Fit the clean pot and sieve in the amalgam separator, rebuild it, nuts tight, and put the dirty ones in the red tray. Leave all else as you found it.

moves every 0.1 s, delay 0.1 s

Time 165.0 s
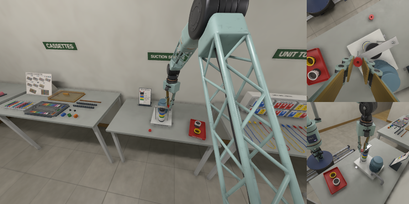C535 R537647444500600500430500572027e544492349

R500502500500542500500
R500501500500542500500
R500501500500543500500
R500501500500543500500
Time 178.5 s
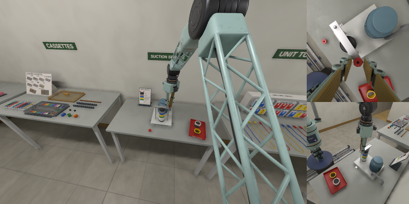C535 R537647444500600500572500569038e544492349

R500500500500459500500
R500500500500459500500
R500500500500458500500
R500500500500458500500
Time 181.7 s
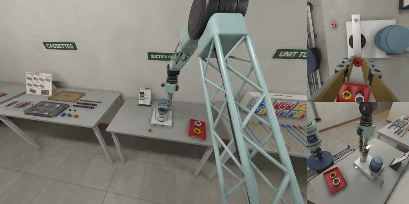C535 R537647444500600500541500591027e544493349

R500500500500542500500
R500500500500541500500
R500500500500541500500
R500500500500542500500
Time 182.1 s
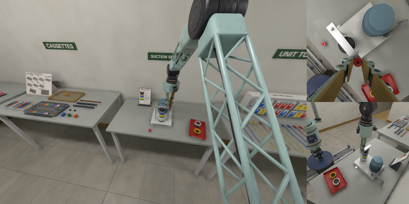C535 R537647444500600500586500551027e544493349

R500500500500542500500
R500500500500541500500
R500500500500541500500
R500500500500542500500
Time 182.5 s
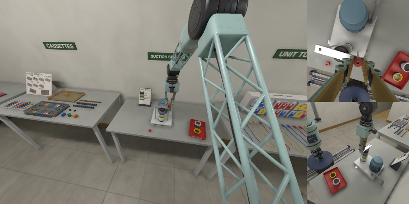C535 R537647444500600500600500499027e544493349

R500500500500542500500
R500500500500541500500
R500500500500541500500
R500500500500542500500
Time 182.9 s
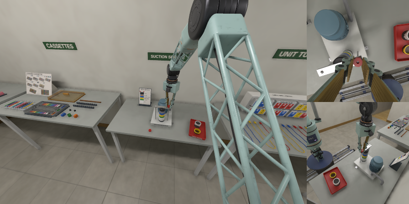C535 R537647444500600500577500436027e544493349

R500500500500542500500
R500500500500542500500
R500500500500541500500
R500500500500541500500
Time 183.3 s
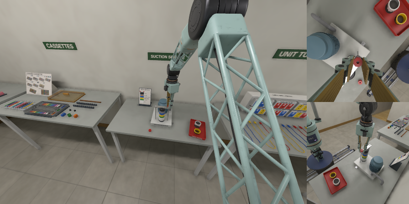C535 R537647444500600500525500403027e544493349

R500500500500542500500
R500500500500542500500
R500500500500539500500
R500500500500530500500
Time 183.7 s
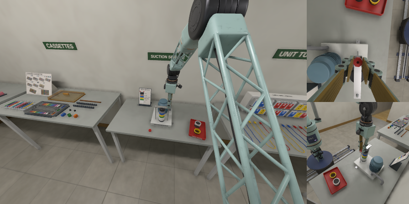C535 R537647444500600500465500406027e544493349

R500500500500519500511
R500500500500509500500
hold
hold
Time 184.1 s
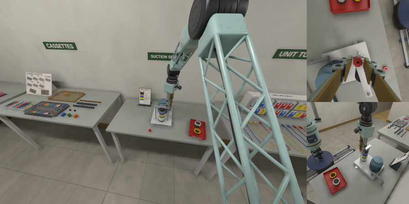C535 R537647444500600500443500418038e544493349

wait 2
R500500500500483500500
R500500500500465500500
R500500500500458500500
R500500500500458500500
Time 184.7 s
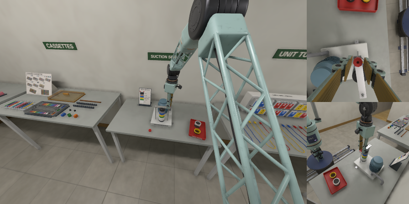C535 R537647444500600500465500406038e544493349

R500500500500458500500
R500500500500458500500
R500500500500458500500
R500500500500458500500
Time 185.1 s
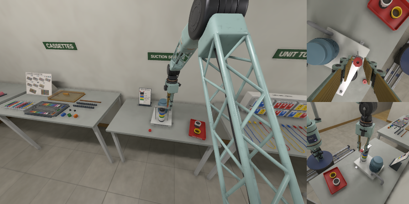C535 R537647444500600500526500403038e544493349

R500500500500459500500
R500500500500459500500
R500500500500458500500
R500500500500458500500
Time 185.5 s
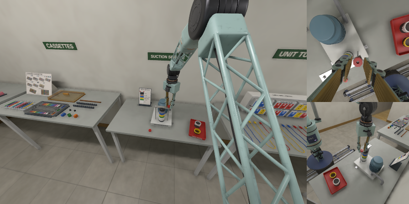C535 R537647444500600500572500430038e544493349

R500500500500458500500
R500500500500458500500
R500500500500458500500
R500500500500459500500
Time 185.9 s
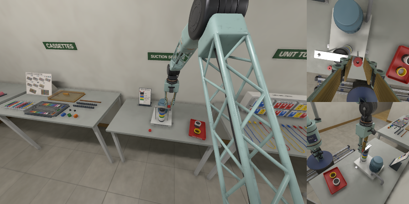C535 R537647444500600500600500493038e544493349

R500500500500459500500
R500500500500458500500
R500500500500458500500
R500500500500458500500
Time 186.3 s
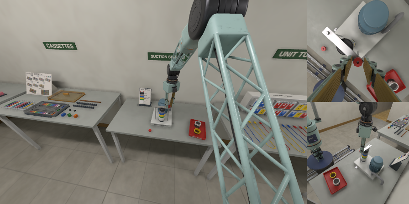C535 R537647444500600500585500552038e544493349

R500500500500458500500
R500500500500459500500
R500500500500459500500
R500500500500458500500
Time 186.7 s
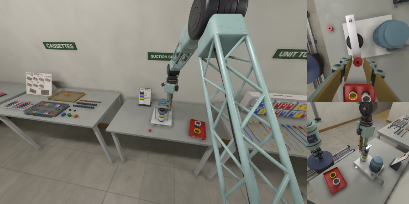C535 R537647444500600500540500592038e544493349

R500500500500458500500
R500500500500458500500
R500500500500459500500
R500500500500459500500
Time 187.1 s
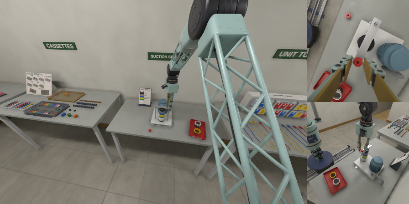C535 R537647444500600500479500598038e544493349

R500500500500458500500
R500500500500460500500
R500500500500470500500
R500500500500481500500
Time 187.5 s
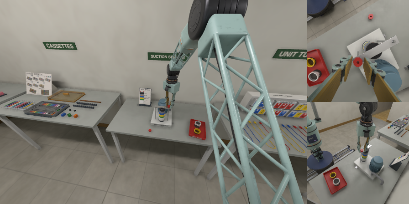C535 R537647444500600500427500568038e544493349

hold
R500500500500498500500
hold
R500500500500500500478
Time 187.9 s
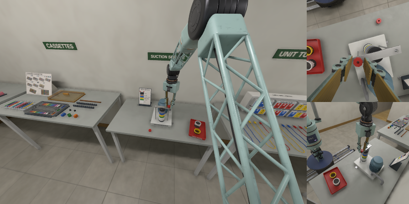C535 R537647444500600500416500554038e544493349

hold
hold
hold
hold
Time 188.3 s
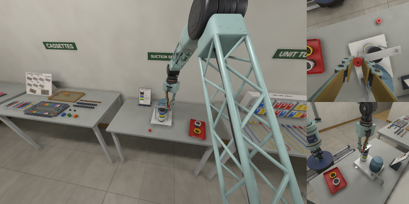C535 R537647444500600500416500554027e544493349

hold
R500500500500510500500
R500500500500526500500
R500500500500538500500
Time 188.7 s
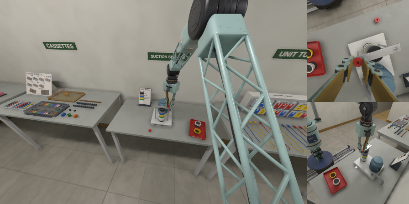C535 R537647444500600500419500559027e544493349

R500500500500542500500
R500500500500542500500
R500500500500542500500
R500500500500542500500
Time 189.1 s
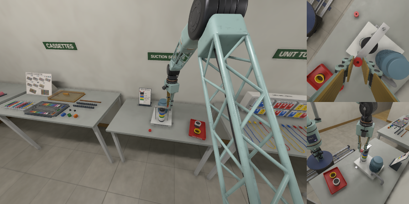C535 R537647444500600500465500594027e544493349

R500500500500542500500
R500500500500542500500
R500500500500542500500
R500500500500542500500
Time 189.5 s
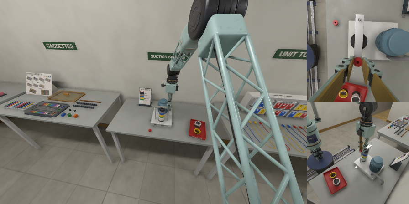C535 R537647444500600500526500597027e544493349

R500500500500542500500
R500500500500542500500
R500500500500542500500
R500500500500542500500
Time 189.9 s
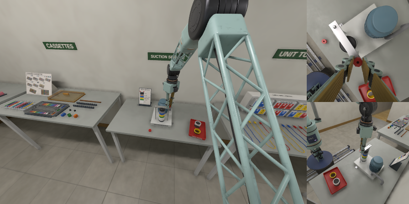C535 R537647444500600500582500557027e544493349

R500500500500542500500
R500500500500542500500
R500500500500542500500
R500500500500542500500
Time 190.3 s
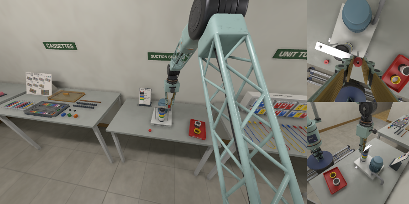C535 R537647444500600500600500498027e544493349

R500500500500542500500
R500500500500542500500
R500500500500542500500
R500500500500542500500
